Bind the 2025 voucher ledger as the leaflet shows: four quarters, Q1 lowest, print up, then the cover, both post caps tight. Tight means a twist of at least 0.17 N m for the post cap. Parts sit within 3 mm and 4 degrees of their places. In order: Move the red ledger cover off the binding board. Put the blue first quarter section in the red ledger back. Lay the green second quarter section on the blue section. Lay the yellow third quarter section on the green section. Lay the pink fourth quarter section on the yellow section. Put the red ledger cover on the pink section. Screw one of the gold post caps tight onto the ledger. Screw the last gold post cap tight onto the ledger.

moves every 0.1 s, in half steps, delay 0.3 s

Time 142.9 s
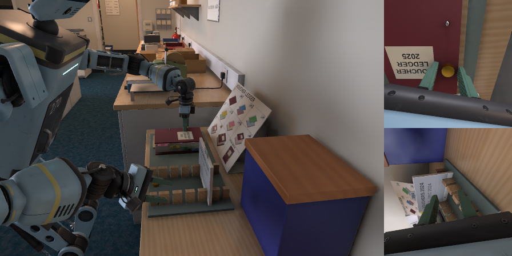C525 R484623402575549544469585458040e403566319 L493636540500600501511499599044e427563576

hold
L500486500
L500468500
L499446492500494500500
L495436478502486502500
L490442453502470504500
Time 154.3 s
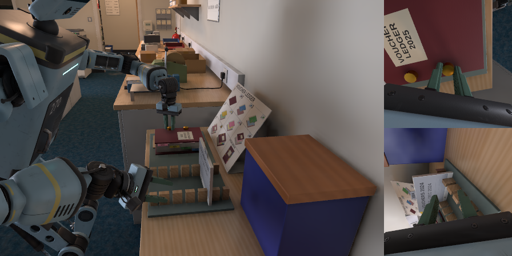C525 R484623402575549544469585458040e403566319 L473635537500600502414499552023e416564586

L500502498500610502500
L500502498502610502500
L500504498502604502500e508488497
L500502498502586502500
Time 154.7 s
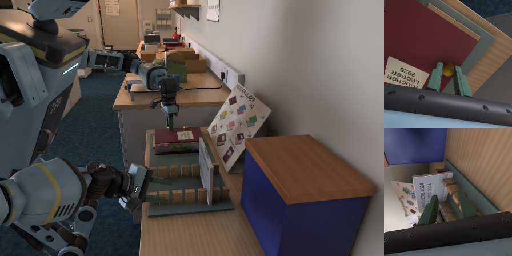C525 R484623402575549544469585458040e403566319 L473635537501600501479499598023e417562587

L500504498502560502511
L500504498500512502500
L500502498500466500500
L502498502502428498500
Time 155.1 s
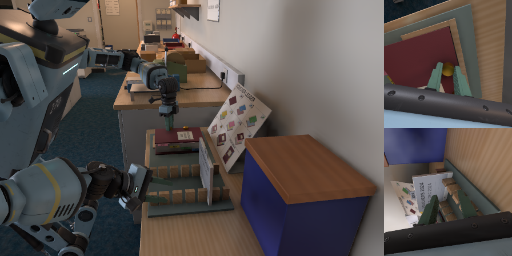C525 R484623402575549544469585458040e403566319 L473635537500600501546499589023e418560586

L500500502502406498500
L500500500500396500500
L500500500500394498500e498504500
L500500500500394498500
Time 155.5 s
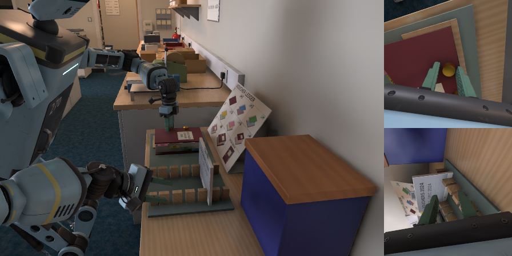C525 R484623402575549544469585458040e403566319 L473635537500600502517498599034e417561586

L500500502500394498500
L500500500500396500500
L500500500500396500500
L500500500500394498500
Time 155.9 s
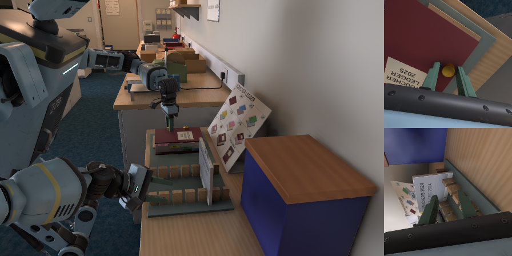C525 R484623402575549544469585458040e403566319 L473635537500600502442498581034e417563586

L500500502500394498500e496506502
L500500500500394498500
L500500500500394498500
L500500500500394498500
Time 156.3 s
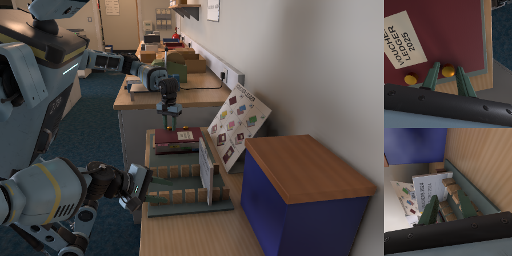C525 R484623402575549544469585458040e403566319 L473635537500600502401499516034e416565586

L500500500500396498500
L500500500500396498500
L500500500500394498500e498506498
L500500500500394500500
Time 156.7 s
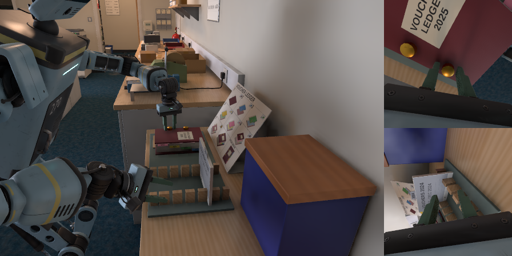C525 R484623402575549544469585458040e403566319 L473635537500600502419501441034e416568586

L500502500500396500500
L498502500500394498500
L500500500500394498500
L500500500500396498500
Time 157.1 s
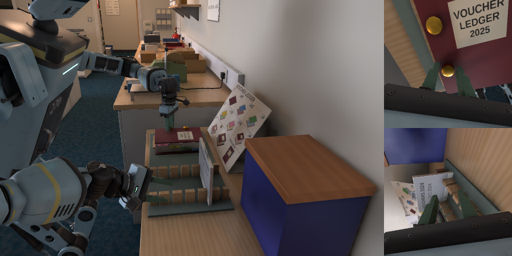C525 R484623402575549544469585458040e403566319 L473635537499600502484502401034e415570585

L500500500500396500500e498506498
L500500500500394500500
L502500500500394498500
L500502500500396498500
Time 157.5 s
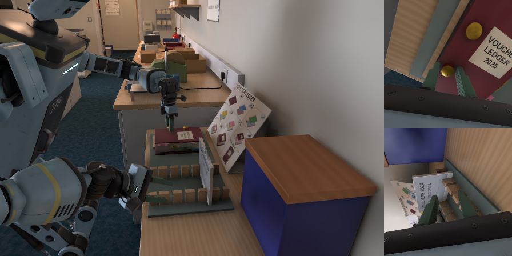C525 R484623402575549544469585458040e403565319 L473635537500600501559501419034e414572585

L500500500500400498500
L500500500500416500500
L500500500500440500500
L500500500500468500500
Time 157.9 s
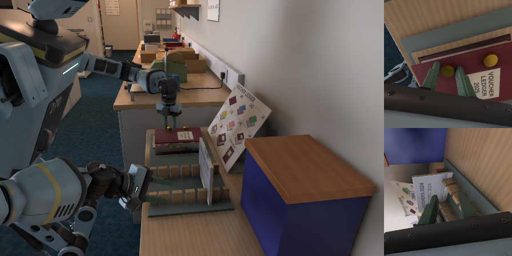C525 R484623402575549544469585458040e403566319 L473635537500600501599500484034e413576584

hold
hold
L500500500500500500500
hold
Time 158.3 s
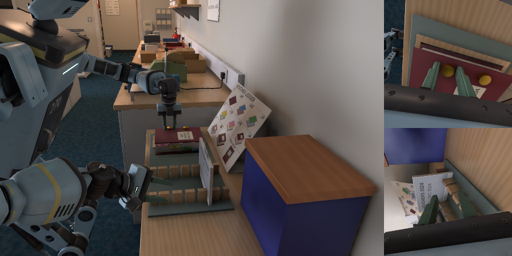C525 R484623402575549544469585458040e403566319 L473635537500600501598500522034e413577584

L500500500500504500466
L500500500500522500500
L500500500500546500500e504486503
L500500500500574502500
L500500500500594502500
L500500500500602502500
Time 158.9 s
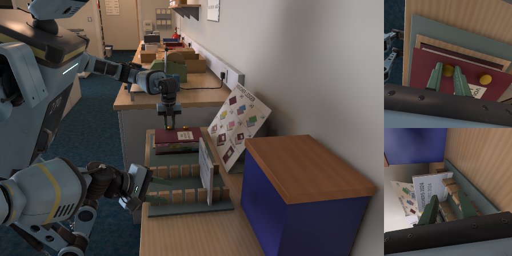C525 R484623402575549544469585458040e403565319 L473635537500600501599500511023e413576584

L500500500500604502500
L500500500500604502500
L500500500500606502500
L500500500502606502500e508482503
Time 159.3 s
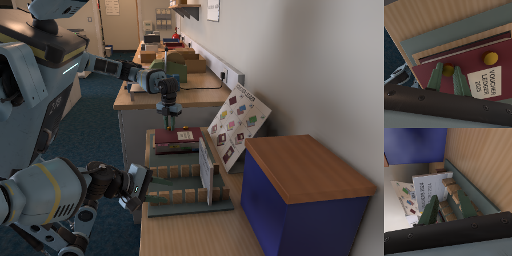C525 R484623402575549544469585458040e403566319 L473635537500600501583501445023e414573585

L500500500502606502500
L500500500502606502500
L500500500502606502500
L500500500502606502500
